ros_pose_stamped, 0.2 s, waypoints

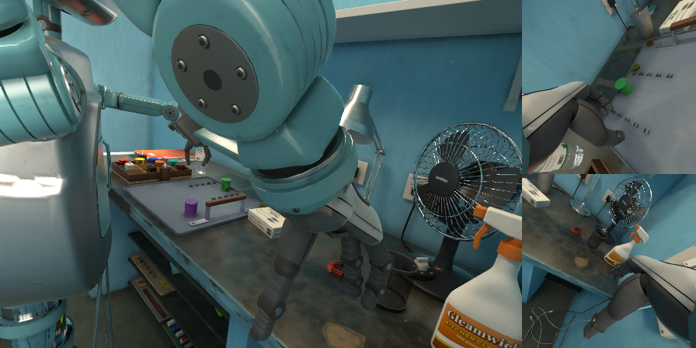R 302 -500 206, 0 0 -100, 100 0 0, 96, tips 15 -12 123, 21 106 124, 4 106 125. L 475 412 105, -1 0 -100, -98 20 1, 43, tips 15 -18 124, 21 -76 125, 4 -76 126. Base. Camera 134 -640 376, 51 82 -25, 86 -50 13
right_pose: {position: {x: 0.3020, y: -0.5002, z: 0.2060}, orientation: {x: -0.707, y: -0.707, z: 0.001, w: 0.000}}
right_gripper: {position: 0.0960}
right_thumb: {thumb_x: 0.0150, thumb_y: -0.0119, thumb_z: 0.1231}
right_index: {index_x: 0.0212, index_y: 0.1056, index_z: 0.1243}
right_middle: {middle_x: 0.0041, middle_y: 0.1062, middle_z: 0.1253}
left_pose: {position: {x: 0.4749, y: 0.4123, z: 0.1054}, orientation: {x: 0.631, y: -0.776, z: -0.002, w: 0.004}}
left_gripper: {position: 0.0433}
left_thumb: {thumb_x: 0.0151, thumb_y: -0.0176, thumb_z: 0.1243}
left_index: {index_x: 0.0212, index_y: -0.0757, index_z: 0.1252}
left_middle: {middle_x: 0.0041, middle_y: -0.0759, middle_z: 0.1256}
base: {forward: 0.0000, left: 0.0000, turn_left: 0.000}

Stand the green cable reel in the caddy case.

right_pose: {position: {x: 0.3021, y: -0.5005, z: 0.2066}, orientation: {x: -0.707, y: -0.707, z: 0.000, w: 0.000}}
left_pose: {position: {x: 0.5173, y: 0.3800, z: 0.1055}, orientation: {x: 0.570, y: -0.822, z: 0.001, w: -0.001}}
left_gripper: {position: 0.0437}
left_thumb: {thumb_x: 0.0152, thumb_y: -0.0168, thumb_z: 0.1243}
left_index: {index_x: 0.0215, index_y: -0.0756, index_z: 0.1253}
left_middle: {middle_x: 0.0041, middle_y: -0.0759, middle_z: 0.1257}
base: {forward: -0.0001, left: 0.0001, turn_left: 0.000}
